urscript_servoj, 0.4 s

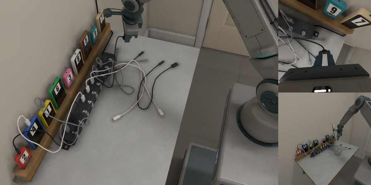R joints 34 44 11 97 -21 26 -36, 596 -267 84, 22 -14 -97, 44 -87 23, 15. Torso joints 523. Base. Camera 281 528 891, 18 -55 -81, -95 -31 -1
servoj([0.5877, 0.7640, 0.1922, 1.6897, -0.3746, 0.4620, -0.6292])
rq_move(220)
set_torso([0.523])
set_base([0.000, 0.000, 0.0000])

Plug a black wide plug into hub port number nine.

servoj([0.7012, 0.7542, 0.2911, 1.7486, -0.2755, 0.3210, -0.6227])
rq_move(254)
set_base([0.000, 0.000, 0.0002])
